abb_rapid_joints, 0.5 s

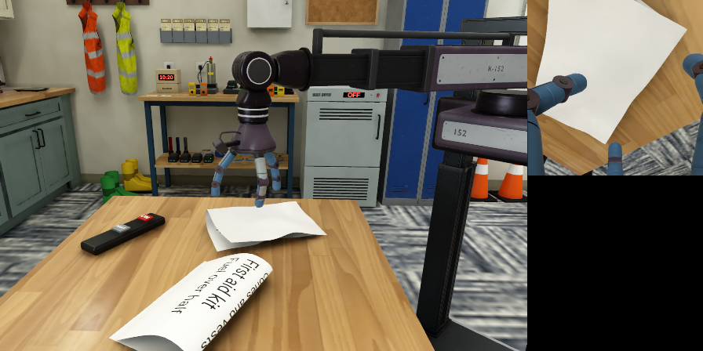R joints 25 108 108 1 -89 89, 651 -272 975, 2 1 -100, -40 -92 -1, 116, tips 0 -40 146, 68 40 147, -68 39 147. Torso joints 741. Camera 1148 289 1260, -65 -69 -31, -73 68 1
MoveAbsJ [24.6,108.2,108.1,0.7,-89.2,88.9], vmax, fine, tool0;
g_MoveTo 115.6;
Set_thumb [0.0,-40.1,146.5];
Set_index [68.0,39.5,146.6];
Set_middle [-68.1,39.3,146.8];
Set_torso [740.8];

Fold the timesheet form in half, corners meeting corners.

MoveAbsJ [16.7,123.3,123.1,-19.9,-90.4,93.4], vmax, fine, tool0;
g_MoveTo 114.9;
Set_index [67.9,39.5,146.7];
Set_middle [-67.4,39.3,147.0];
